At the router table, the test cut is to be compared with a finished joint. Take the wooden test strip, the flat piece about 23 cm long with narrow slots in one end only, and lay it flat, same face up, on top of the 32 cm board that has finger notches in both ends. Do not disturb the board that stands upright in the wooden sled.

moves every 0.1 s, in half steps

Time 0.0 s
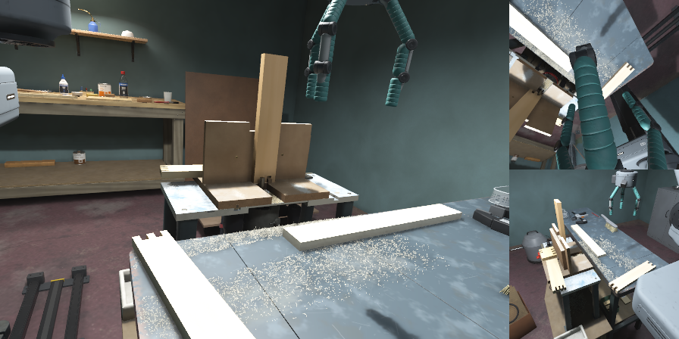C515 R532501360500600500543500409128e479412339

R500500500500500500490
R492502510500496500500
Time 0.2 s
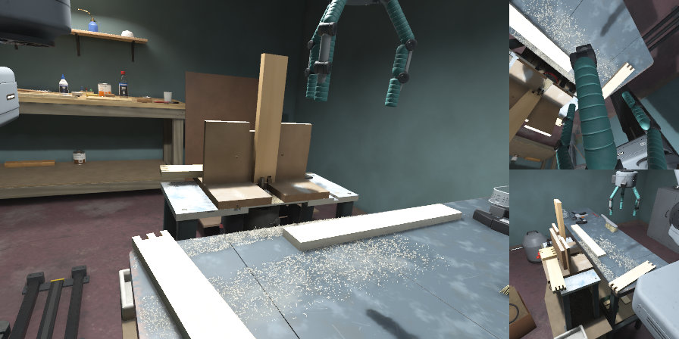C515 R531501360500600500543500410124e479412339

R477502524500492500500
R460504547500486500500
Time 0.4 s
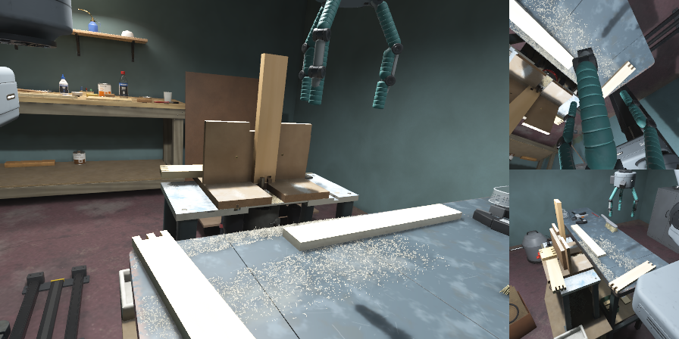C515 R528501363500600500546500411118e477411340

R446504566500478500500
R434508579500474500500
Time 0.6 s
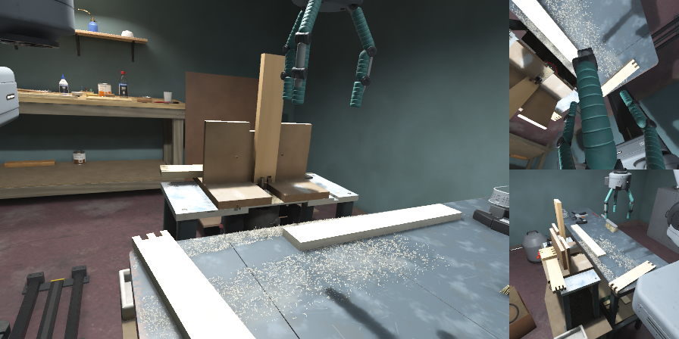C515 R522502371500600500554500416118e474410343

R430508584500472500500
R428508585500472500500
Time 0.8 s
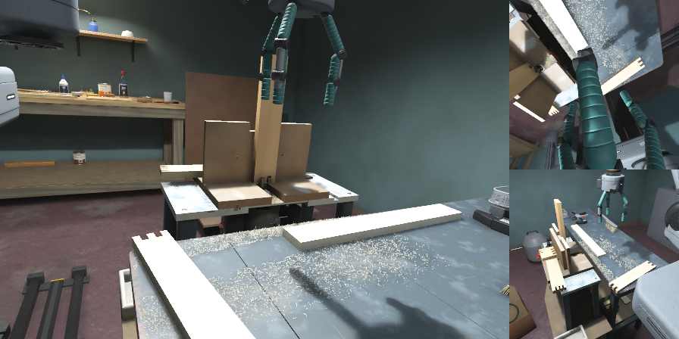C515 R514503380501600500563500422118e470408347

R427508583500472500500
R427510583500472502500
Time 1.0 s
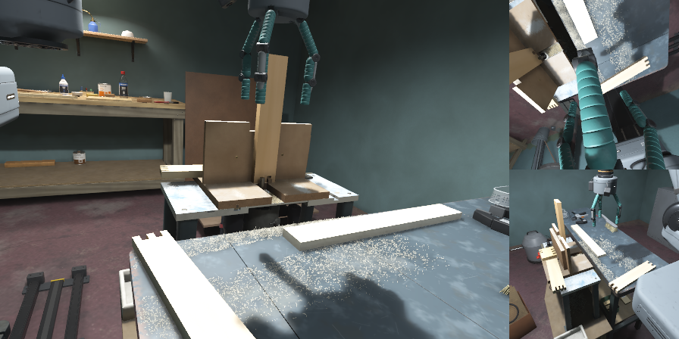C515 R506504389501600500571499429118e466408351

R427510583500472502500
R427512581500472502500
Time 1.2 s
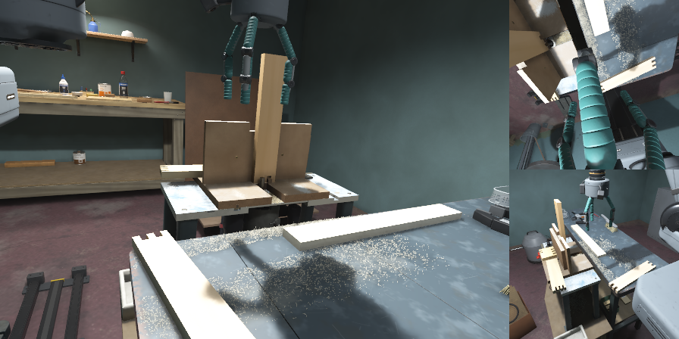C515 R498505399500600500578500437118e463408356

R424514580500472500500
R424516580500472500500
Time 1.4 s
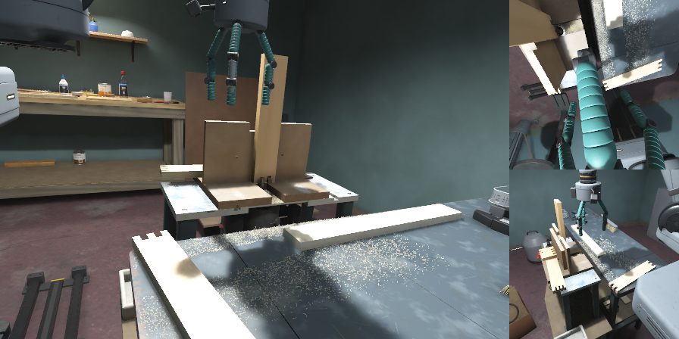C515 R490506407501600500584499446118e460408362

R422520580500472500500
R424526578500472502500
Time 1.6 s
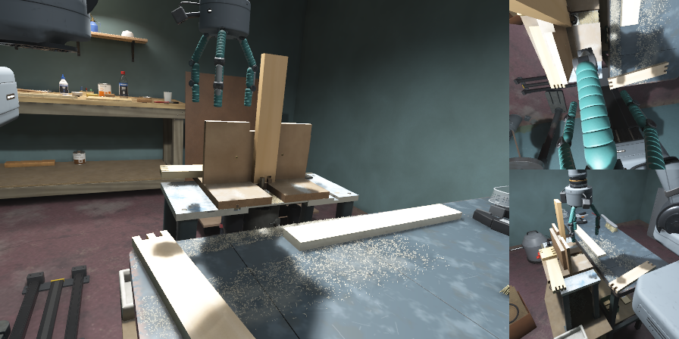C515 R481509416501600499589499455118e457409368

R425532575500472502500
R429540574502472501500
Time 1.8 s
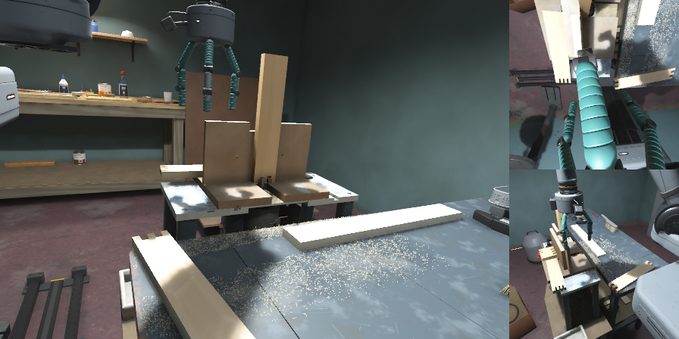C515 R473513424500600499594500465118e454410375

R435552573502472500500
R446564568502472500500
